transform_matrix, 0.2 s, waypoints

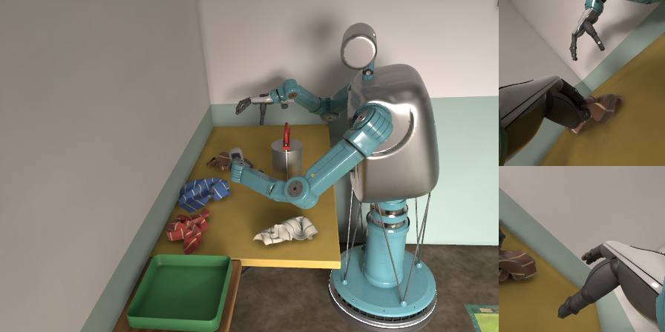R 604 -201 160, 49 5 -87, 87 8 49, 96, tips 15 -12 123, 22 105 125, 4 106 125. L 626 -2 34, 27 -61 -74, -29 68 -67, 0, tips 16 -42 121, 21 -56 124, 4 -58 124. Base. Camera 175 1464 865, 23 -84 -48, -97 -22 -8
right matrix: -0.097 0.867 0.490 0.604 0.995 0.083 0.049 -0.201 0.002 0.492 -0.870 0.160; gripper: 0.096; thumb: 0.015 -0.012 0.123; index: 0.022 0.105 0.125; middle: 0.004 0.106 0.125
left matrix: -0.917 -0.295 0.267 0.626 -0.398 0.682 -0.614 -0.002 -0.001 -0.670 -0.743 0.034; gripper: 0.000; thumb: 0.016 -0.042 0.121; index: 0.021 -0.056 0.124; middle: 0.004 -0.058 0.124
base: 0.000 0.000 0.000

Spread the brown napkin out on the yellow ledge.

right matrix: -0.097 0.867 0.490 0.604 0.995 0.083 0.050 -0.201 0.002 0.492 -0.870 0.160; index: 0.022 0.106 0.124
left matrix: -0.917 -0.294 0.268 0.627 -0.398 0.682 -0.614 -0.003 -0.002 -0.670 -0.742 0.048; thumb: 0.016 -0.046 0.120; index: 0.021 -0.052 0.123; middle: 0.005 -0.056 0.123
